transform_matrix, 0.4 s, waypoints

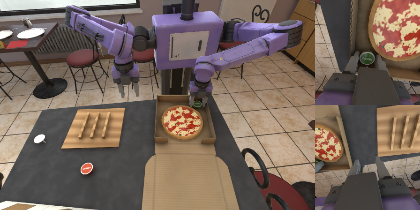R 398 -309 1011, 1 0 -100, -3 -100 0, 48. L 371 4 877, 0 0 -100, -16 -99 0, 50. Base. Camera 908 -246 1455, -69 7 -72, 12 99 -3
right matrix: 1.000 -0.030 0.006 0.398 -0.030 -1.000 0.003 -0.309 0.006 -0.004 -1.000 1.011; gripper: 0.048
left matrix: 0.987 -0.158 0.002 0.371 -0.158 -0.987 0.002 0.004 0.001 -0.002 -1.000 0.877; gripper: 0.050
base: 0.000 0.000 0.000

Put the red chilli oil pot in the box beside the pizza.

right matrix: 1.000 -0.030 0.006 0.398 -0.030 -1.000 0.004 -0.309 0.006 -0.004 -1.000 1.011
left matrix: 0.987 -0.158 0.002 0.372 -0.158 -0.987 0.002 0.019 0.001 -0.002 -1.000 0.939
